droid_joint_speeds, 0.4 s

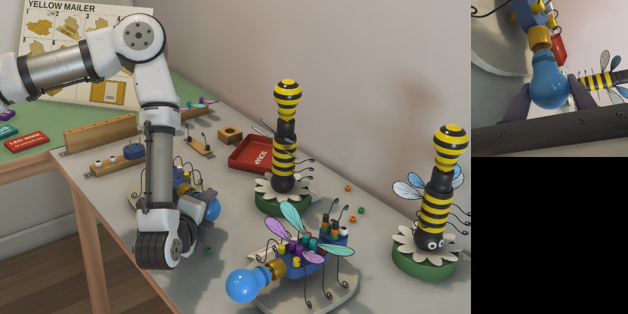R joints 18 107 138 115 -66 -111 -66, 641 -216 825, 80 53 -27, 32 0 95, 57. Torso joints 605. Base. Camera 135 -984 1493, 52 69 -51, 80 -60 0

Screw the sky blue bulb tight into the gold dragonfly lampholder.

[-0.16, 0.08, -0.17, 0.04, -0.12, 0.21, 0.31, 0.49, 0.000, 0.000, 0.000, 0.000]
